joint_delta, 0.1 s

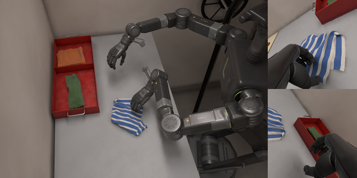R joints 87 38 -86 67 106 -46 -28, 644 -165 137, 11 13 -98, 64 75 17, 40, tips 15 19 124, 21 74 125, 4 75 125, -12 74 121, -27 77 109. L joints 73 12 -86 92 35 -108 113, 500 37 39, 4 3 -100, -77 -63 -5, 36, tips 15 -21 125, 21 -72 125, 4 -73 126, -12 -72 122, -28 -75 109. Torso joints 310. Base. Camera 439 856 1234, 6 -61 -79, -99 -11 0

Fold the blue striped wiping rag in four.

R500500500500500500500501t500500500i500500500m500500500l500500499 L508481481461533500547501t500500500r499500500l500500500 B500500500
